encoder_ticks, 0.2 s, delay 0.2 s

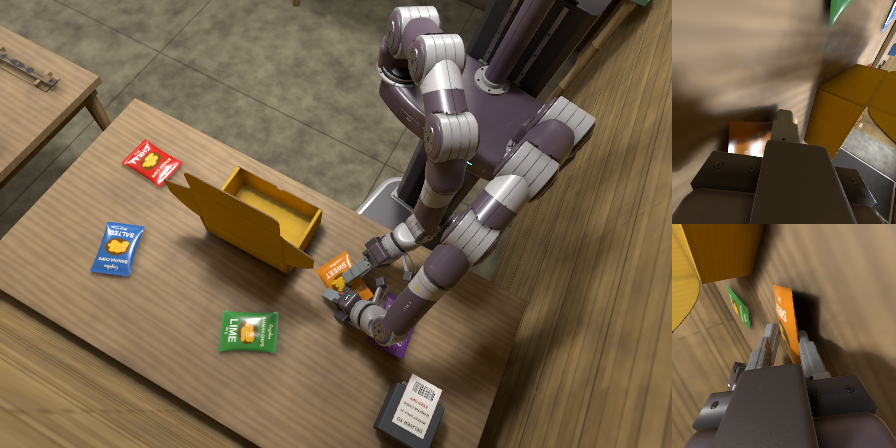R joints -48 66 23 83 75 -49 80, 477 29 47, 74 -28 -62, -58 21 -79, 40. L joints -1 84 16 45 -117 -57 134, 549 12 20, -2 -75 -66, 0 -66 75, 0. Torso joints 770. Base. Camera 805 133 1114, -35 -20 -91, -64 76 8
1503,2794,2310,2997,2898,1487,2954,40,2034,2999,2231,2562,717,1397,3573,0,770,0,0,2048

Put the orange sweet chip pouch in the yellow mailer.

1511,2789,2308,2999,2894,1487,2948,40,2031,2999,2234,2564,718,1405,3570,0,770,0,0,2048
